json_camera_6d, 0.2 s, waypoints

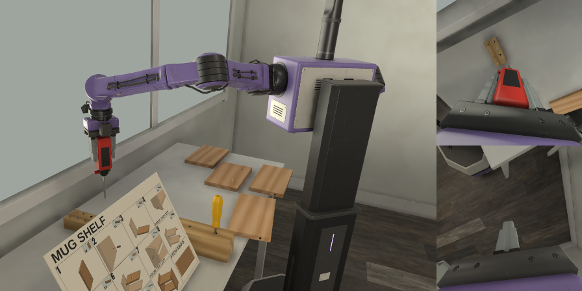R 409 -80 1946, -8 94 34, -83 -25 50, 0. L -364 30 1134, -7 93 35, 80 -16 58, 46. Base. Camera 1458, 7 -94 -34
{"right": {"position": [0.409, -0.080, 1.946], "rotation": [-0.555, 0.244, -0.795, -0.828, -0.249, 0.502], "gripper": 0.000}, "left": {"position": [-0.364, 0.030, 1.134], "rotation": [-0.593, -0.319, 0.740, 0.802, -0.156, 0.576], "gripper": 0.046}, "base": [0.000, 0.000, 0.000]}

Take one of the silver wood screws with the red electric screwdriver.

{"right": {"position": [0.409, -0.080, 1.947], "rotation": [-0.555, 0.243, -0.796, -0.828, -0.248, 0.502], "gripper": 0.000}, "left": {"position": [-0.379, 0.064, 1.121], "rotation": [-0.593, -0.317, 0.740, 0.802, -0.149, 0.579], "gripper": 0.036}, "base": [0.000, 0.000, 0.000]}
